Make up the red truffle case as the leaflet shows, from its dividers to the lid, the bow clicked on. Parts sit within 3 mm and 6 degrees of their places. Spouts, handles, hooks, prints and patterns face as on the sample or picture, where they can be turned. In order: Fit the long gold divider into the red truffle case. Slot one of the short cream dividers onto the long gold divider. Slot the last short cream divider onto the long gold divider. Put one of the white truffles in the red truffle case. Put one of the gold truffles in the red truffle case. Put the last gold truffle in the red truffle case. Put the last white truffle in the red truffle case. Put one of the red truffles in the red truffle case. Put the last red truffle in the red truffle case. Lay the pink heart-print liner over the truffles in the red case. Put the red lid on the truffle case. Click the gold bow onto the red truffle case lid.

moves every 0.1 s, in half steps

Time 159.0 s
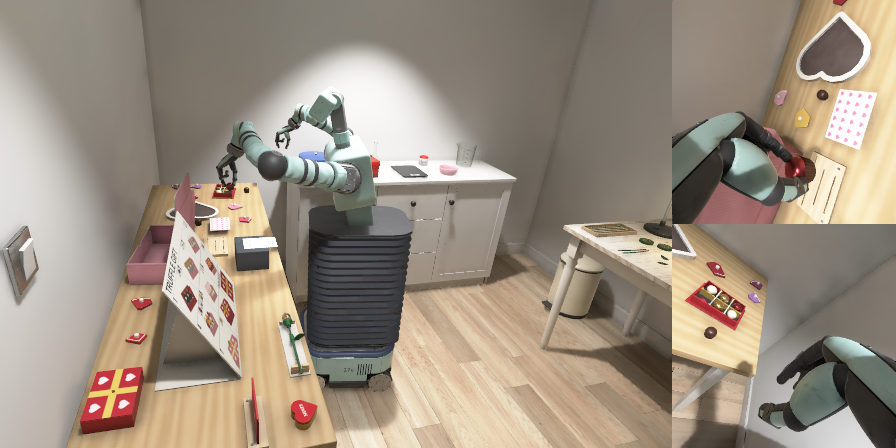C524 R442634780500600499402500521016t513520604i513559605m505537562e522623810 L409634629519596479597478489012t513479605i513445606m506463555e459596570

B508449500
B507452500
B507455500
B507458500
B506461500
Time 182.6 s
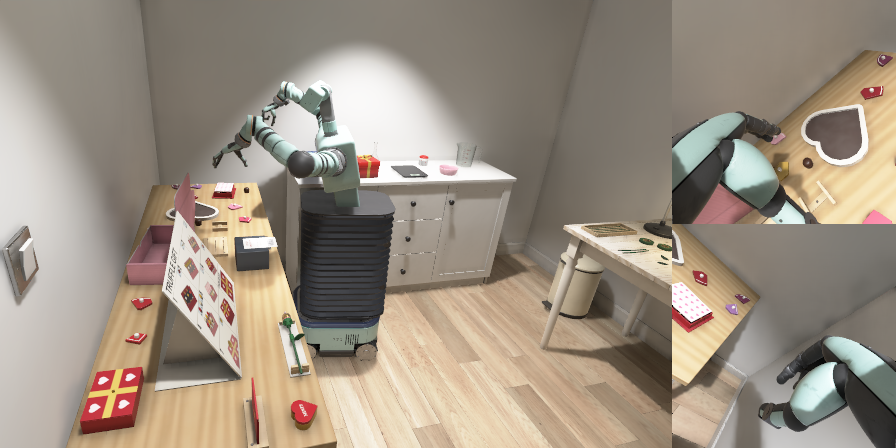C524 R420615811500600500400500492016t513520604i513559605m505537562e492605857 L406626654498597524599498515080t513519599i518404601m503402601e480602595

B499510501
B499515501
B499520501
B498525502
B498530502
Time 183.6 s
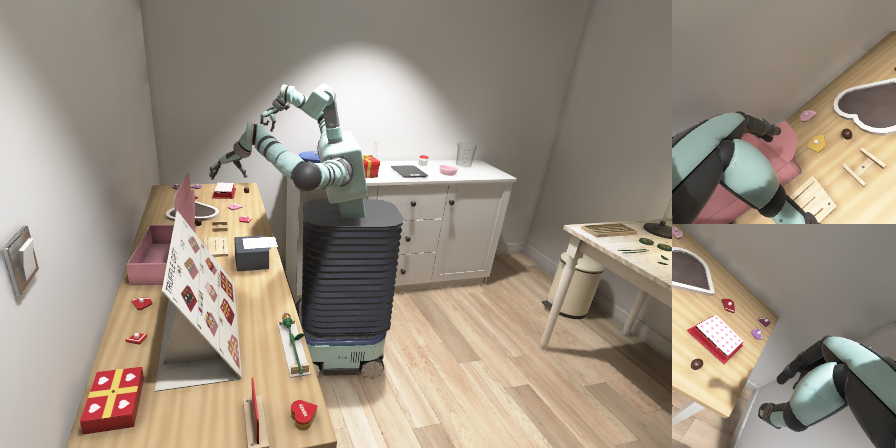C524 R424615775500600500400500490016t513520604i513559605m505537562e495605825 L412626618498597524599498517080t513519599i518404601m503402601e487602562

B496555504
B496558504
B496562504
B496564504
B495566504
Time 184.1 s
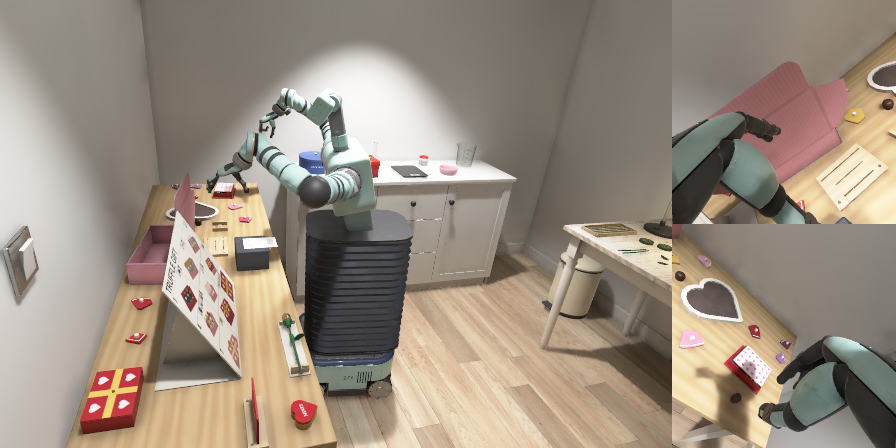C524 R428614740500600500401500489016t513520604i513559605m505537562e499605792 L419626583498597524598498518080t513519599i518404601m503402601e495602529

B495569505
B495571505
B495571505
B495572505
B495573505
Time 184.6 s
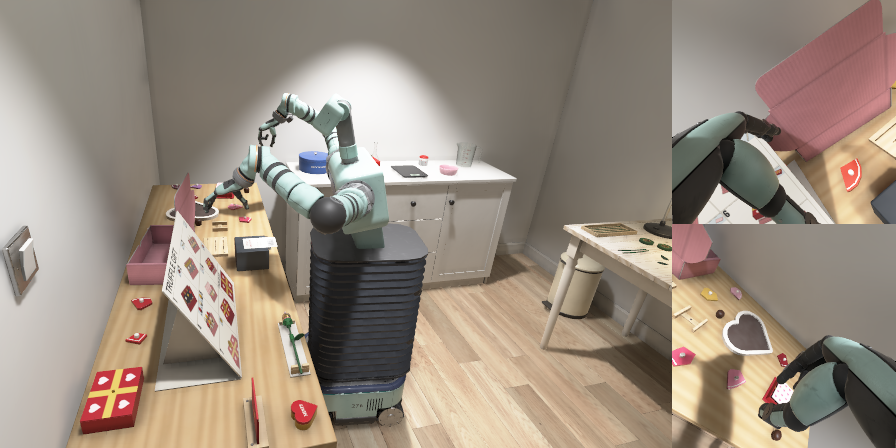C524 R434614700500600500401500487016t513520604i513559605m505537562e504605753 L429626542497597524598498520080t513519599i518404601m503402601e505602490

B495573505
B495573505
B495573505
B495571505
B495570505
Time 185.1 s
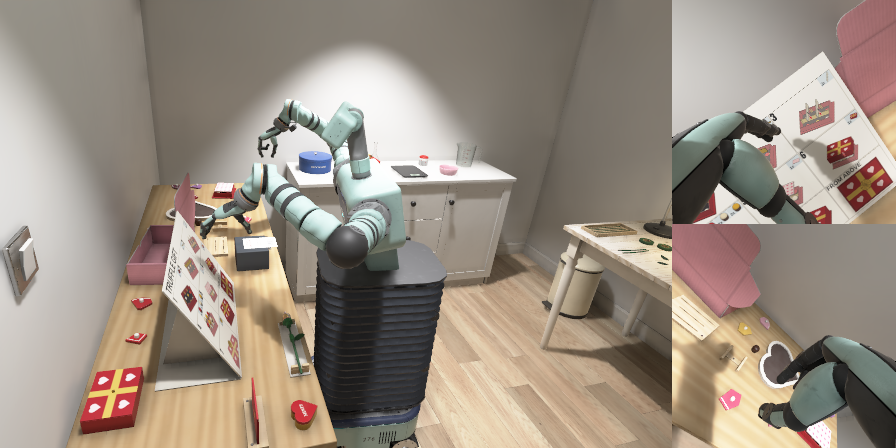C524 R441614658500600501401500485016t513520604i513559605m505537562e510605713 L439626500497597524598498522080t513519599i518404601m503402601e516602450

B495569504
B496566504
B496564504
B496561504
B496558504
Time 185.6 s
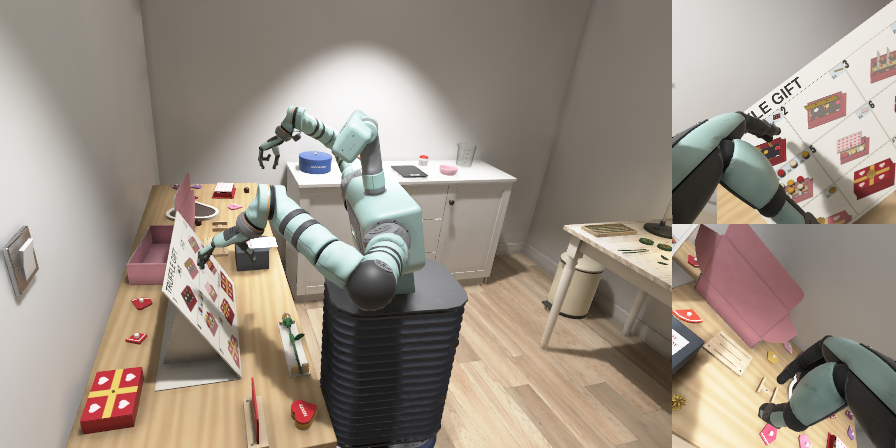C524 R448614621500600501401500483016t513520604i513559605m505537562e516605676 L448626463496597524597498524080t513519599i518404601m503402601e526602414

B496555504
L503496503 B496551504
B496548503
B497543503
B498539503
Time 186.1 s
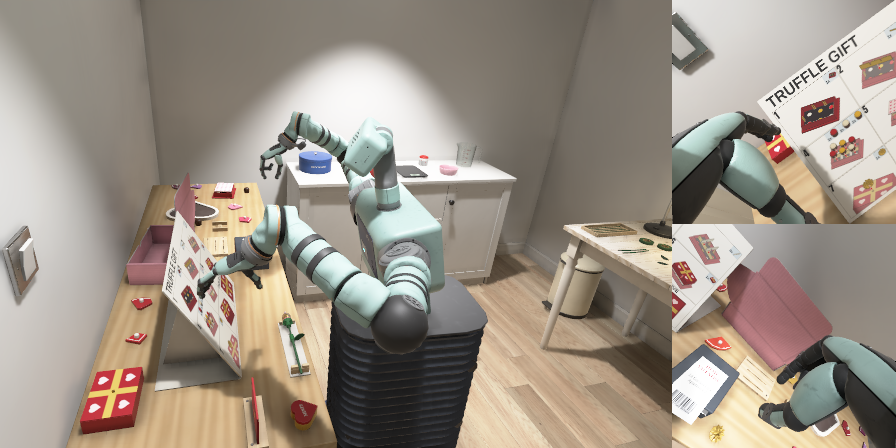C524 R454614594500600501402500482016t513520604i513559605m505537562e521605649 L456626436496597524597498525080t513519599i518404601m503402601e535602387

B498535502
B498530502
B498525502
B498520501
B499515501
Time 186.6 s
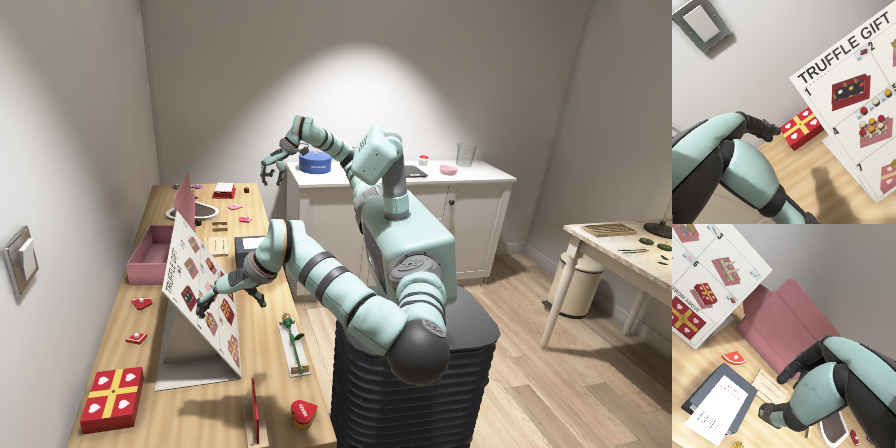C524 R457614579500600501402500481016t513520604i513559605m505537562e524605633 L460626421496597524597498525080t513519599i518404601m503402601e540602371

B500510501
hold
hold
hold
hold
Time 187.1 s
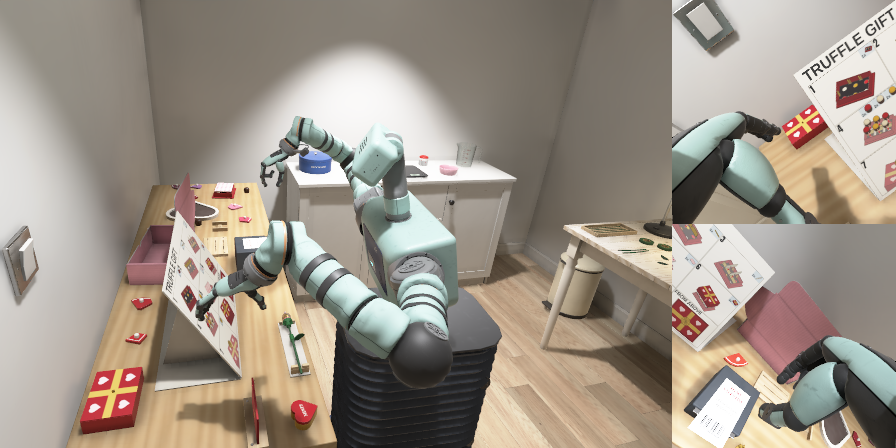C524 R457615578500600500402500481016t513520604i513559605m505537562e524605631 L460626420496597524597498526080t513519599i518404601m503402601e540602369

hold
hold
hold
hold
hold
L488508497t500502499i500497497m500498499
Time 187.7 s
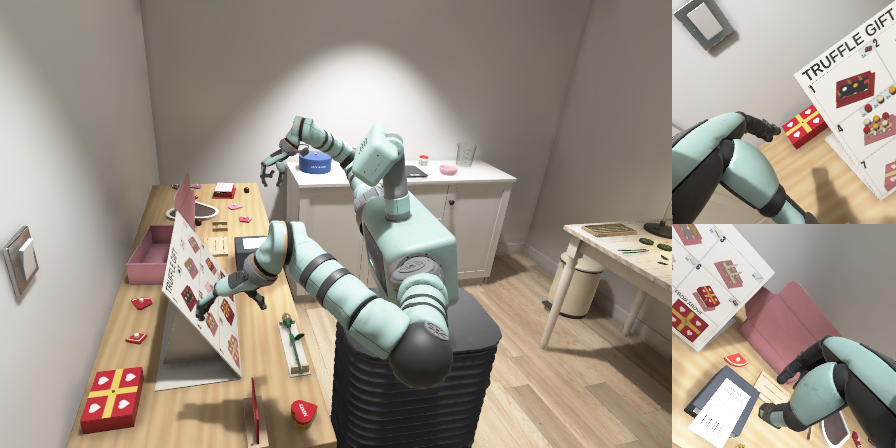C524 R457614578500600501402500481016t513520604i513559605m505537562e524605631 L460626420496597524597498526080t513519599i518404601m503402601e540602369

L472522490502500501500t498503498i500496496m500497498
L452538485
L437550478503500503500t499502499
L430556476503500503500t501501500
L428558476503500503500t501500500i500499500
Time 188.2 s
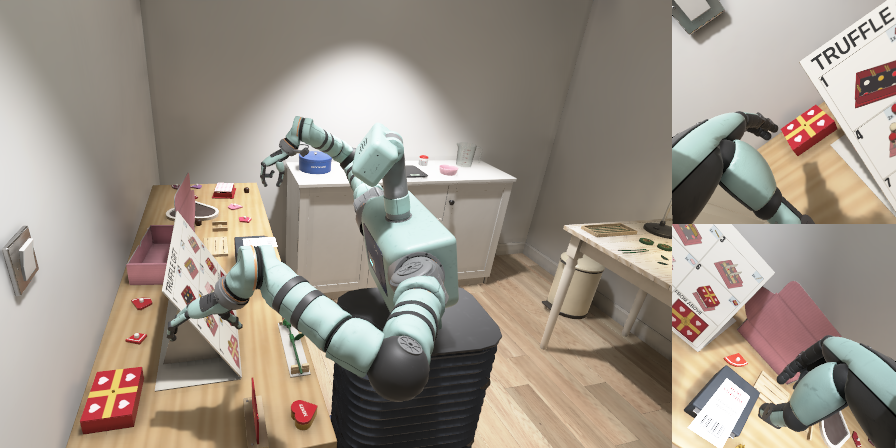C524 R457614578500600501402500481016t513520604i513559605m505537562e524605631 L446637416495596526597498525080t512522598i518400597m503399599e532610369

L427558478
L429556478501500502500
L431554479501500502500
L431554479
L433552479501500502500
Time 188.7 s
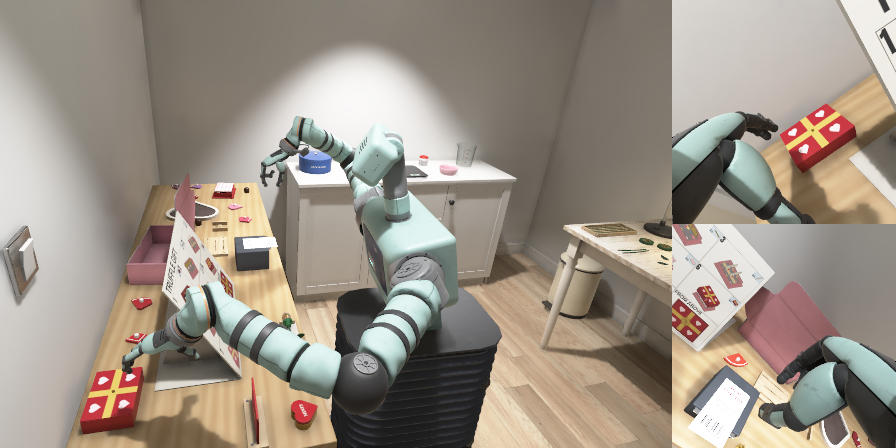C524 R457614578500600501402500481016t513520604i513559605m505537562e524605631 L426653410495596529597497525080t513521598i518400598m503399599e519623374

L439548481
L450538486
L460528489
L459528491
L452534493499500504500
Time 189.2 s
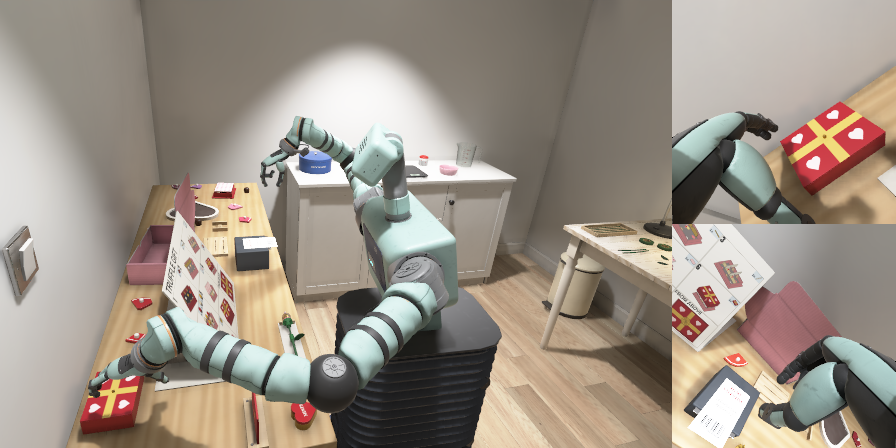C524 R457614578500600501402500481016t513520604i513559605m505537562e524605631 L411664406495595529597498524080t513521598i518400598m503399599e509630382

L449536496
L450534501
L459526505499498504500
L471518507
L486506504
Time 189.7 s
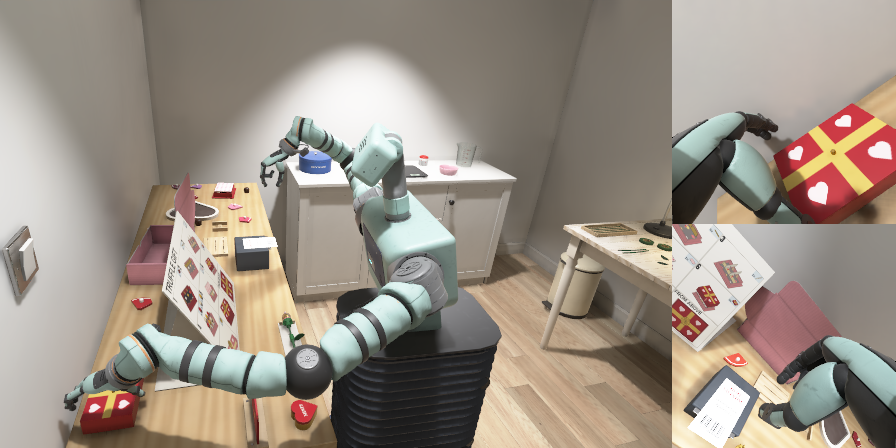C524 R457615578500600501402500481016t513520604i513559605m505537562e524605631 L399674406493595529597499525080t513521598i518400598m503399599e499635392

hold
hold
hold
hold
hold
L499506510
